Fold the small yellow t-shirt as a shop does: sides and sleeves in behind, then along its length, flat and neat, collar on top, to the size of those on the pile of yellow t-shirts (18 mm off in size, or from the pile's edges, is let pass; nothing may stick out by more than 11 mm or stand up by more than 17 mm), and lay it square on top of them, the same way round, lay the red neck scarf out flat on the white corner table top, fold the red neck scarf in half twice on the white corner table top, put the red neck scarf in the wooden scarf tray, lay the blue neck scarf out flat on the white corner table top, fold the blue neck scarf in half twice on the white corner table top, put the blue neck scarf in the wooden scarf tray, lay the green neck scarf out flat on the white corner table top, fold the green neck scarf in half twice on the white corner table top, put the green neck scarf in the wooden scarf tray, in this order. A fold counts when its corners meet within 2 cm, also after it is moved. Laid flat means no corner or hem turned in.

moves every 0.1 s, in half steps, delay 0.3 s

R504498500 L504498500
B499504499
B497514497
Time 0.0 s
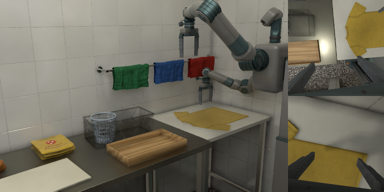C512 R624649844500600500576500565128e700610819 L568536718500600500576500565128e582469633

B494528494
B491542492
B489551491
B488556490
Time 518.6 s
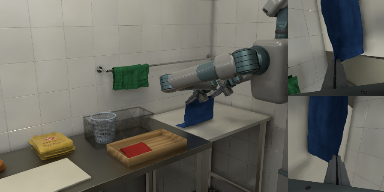C512 R622620773454564562462423551002e734557741 L569620731454564562538577448003e532563640

R545570436492500495500e519528484 L545570436492500495500
R545570436494500495500e519528484 L545570434494500495500
R547570436494500495500 L545570434494500495500
R547570436494500495500 L545570434494500495500
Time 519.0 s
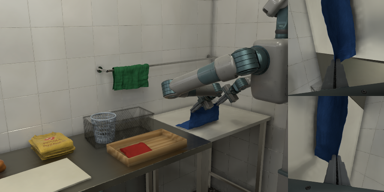C512 R628630764456568559460426555002e739563738 L576630722457568559540573445003e534571638

R547568434494500495500 L547570434494500495500e523548486
R547568434494500495500 L547568434494500495500
R547566434494500495500 L547566434494500495500
R545562434494500495500 L545564436494500497500
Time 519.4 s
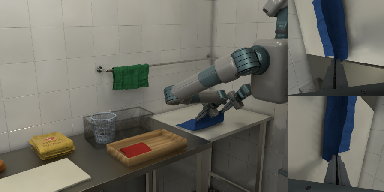C512 R637643753459572556458430558002e742568735 L584643711459572556542570442003e537579635

R543556438 L543558438494500497500
R538550445496500496500 L538550445
R534542453e511520485 L532542453496500496500
R527532464 L525532462
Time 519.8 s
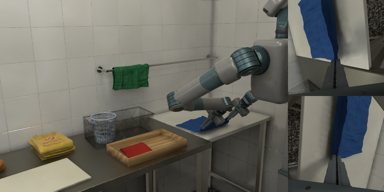C512 R643653744460574554456433560002e746574732 L591653702461574554544567440003e541587632

R520522472498500498500 L518522470e512514495
R510514481 L512514481
hold
hold
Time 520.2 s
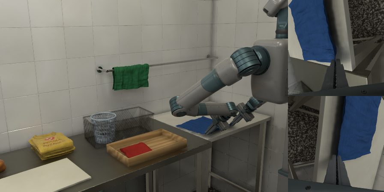C512 R649661736461576553455435561002e748578728 L597661694462576552545565438003e544594629

hold
hold
R498494500500500500512 L498496500500500500511
R496492502500500500520 L496492502500500500519
R494490504 L494490504
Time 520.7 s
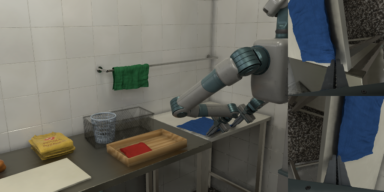C512 R650662734462576552454436561002e749578728 L598662692462576552545564438003e545595629

R496490504 L494490502
R500488498 L498488498
R505484490500500500506 L505486490500500500506
R512480479 L512480479
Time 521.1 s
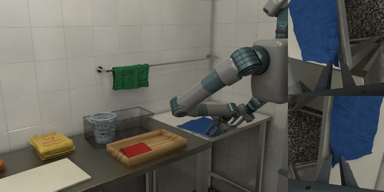C512 R650662735462576552455436562022e749578728 L597661693462577552545564438022e545594629

R518474472500500500506 L518476472502500500506
R520468470 L520468470
R518464470500500500506 L520464472500500500506
R510462481 L512460481
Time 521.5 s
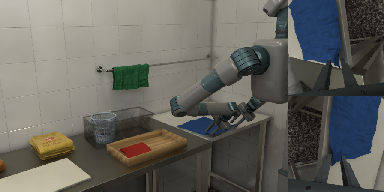C512 R651659734462577552455436562034e750577728 L598659692462577552545564438034e545594630

R505462492 L503464492
R500472498 L500472498
Le497490508
R498492498
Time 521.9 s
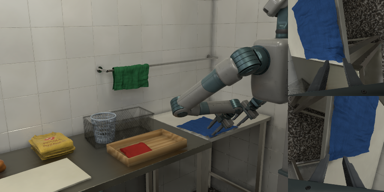C512 R654654730462577552454436562040e752576728 L601653688462576552545564438040e545595630

hold
hold
hold
hold
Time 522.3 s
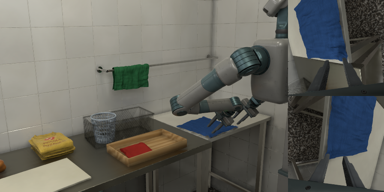C512 R653651730462577551454436562040e753574728 L601651688462577552545564438040e545593631

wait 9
R493500509502500500503 L491498511502500500503
R484502519502500500505 L484500523502500500505
R473508532 L475504540
R467514537500500500503e469496515 L472510549500500500503
R467522537 L472520549
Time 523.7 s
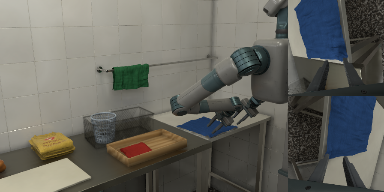C512 R653651731462576552455436561045e753574728 L601651689462576552545565438045e545593631

R472528530 L475530542
R480530520 L484534527
R489528511 L491532517e502502502
R494522504 L497528506
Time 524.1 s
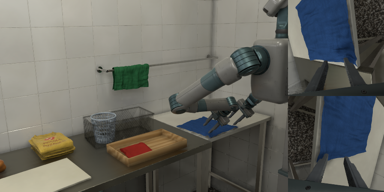C512 R648654737462576552455435561048e749574730 L596653697462576552545565438048e544591632

R498516500500500500503 L498522502500500500503
hold
L500506496
R503502492 L503502494
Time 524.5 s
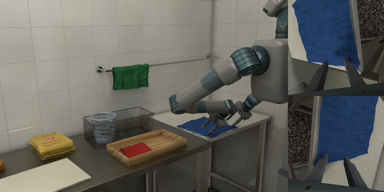C512 R646659739462576552455436561048e746576730 L595658700462576552545565438048e544591632

R509502487 L505502492
R515502483 L511502489
R518502480 L515502487
R522502478 L517502485
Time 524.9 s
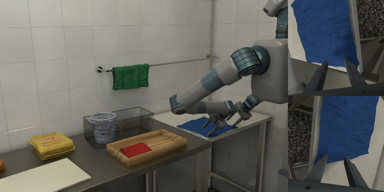C512 R646659739462576552455435561050e746576730 L595660700462576552545565438050e544592632

R522502480 L515502485
R519502484 L513502487
R513502487 L509500491
R509498491 L505496494
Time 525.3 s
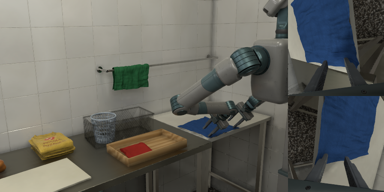C512 R649659737462576552455435561050e748577729 L597660698462576552545565438050e545593632

R505492494500500500503 L502488496500500500503
R504480496 L502474496
R503468494500500500505 L501458494502500500504
R511464485 L508456481
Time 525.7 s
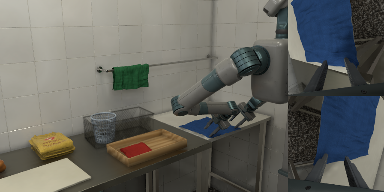C512 R651659735462576552455435561051e750577728 L598660697462576552545565438051e546594632

R520468472500500500504 L515462467500500500503e498494504
R529480461 L526478450e508506501
R536494451 L531494441e514516497
R538510451 L531514441
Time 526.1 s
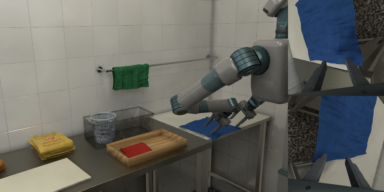C512 R652655734462576552455436562061e752575728 L599654696462576552545565438060e546592633

R534520455e515512485 L528524448
R524518470 L519522462
L510514479500498500503
hold
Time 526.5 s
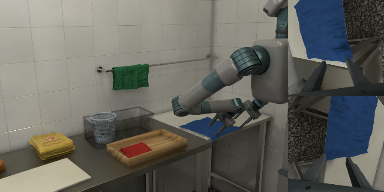C512 R658655727461576552455436562060e756575726 L604653688462576552545565438060e547594632

R500500496 L500502496
hold
hold
hold
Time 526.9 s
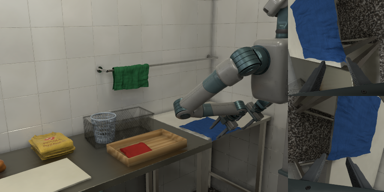C512 R660657725461576552455435561060e757576725 L606656684461576552545565438063e550598631

hold
R500514498502500500500 L498514498500502500505
R500528498504500502504 L496530498502500500512
R500542500506500503500 L494546501
R496544502508500505500 L492550505504500502503
R491540511511500507500 L489548513
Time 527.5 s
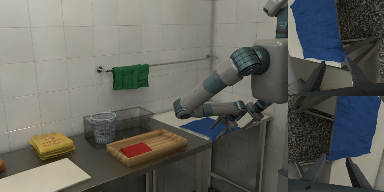C512 R660657725461576552455435561060e757577725 L606656684461576552545564438068e550598631

R486534519511500507500 L484542521504502504500
R478522528 L476530530504500502500e494494504
R474512530 L473518532
R476502528 L476506530502500500500
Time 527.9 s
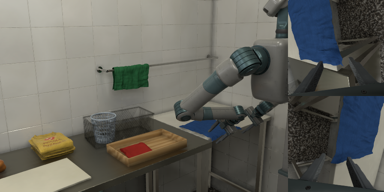C512 R659664725460573555456432559064e756581722 L605664685461575553545566439078e550600628

R482498522 L482500522
R489496511 L491494511
R496490502500500500494 L494490502500500500490
R500484496e497490506 L500482496
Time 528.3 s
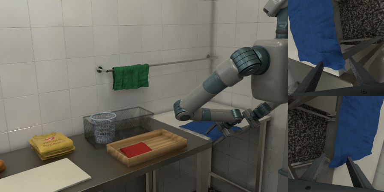C512 R656667730458571557458429557064e754583722 L601668691460574554544567440078e549599629

R503478494500500500489e501488506 L503474492500500500478
R503476492e502488506 L505470490
R505476492500500500490e506490503 L505466490502500500487
R505480490e506492501 L509472485
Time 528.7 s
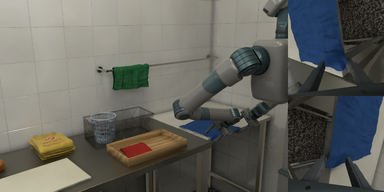C512 R655666732458571557458429557058e753583723 L600667692460574554544567440068e548598629

R505482490500500502492e506494499 L507470487502500502487
R505490490 L509480483
R505494490 L511486483
L507492487500500500500
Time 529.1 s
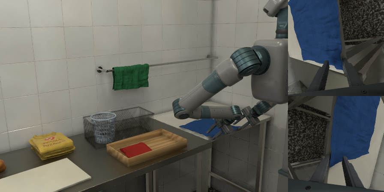C512 R655663731458571557458429557038e754581724 L601663691461574554544567440042e548597630

L505496492
hold
hold
hold
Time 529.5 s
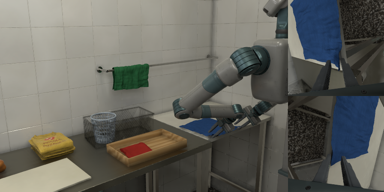C512 R656662730458571557458429557030e755580723 L602660689460574554544567440030e548597630

R501502494502500500491 L501502494500500500491
R503504492502500500483 L503504492500500500483
R505506490 L505506490
R505506490500500500487 L505506490500500500494
R505508490 L505508490500500500487
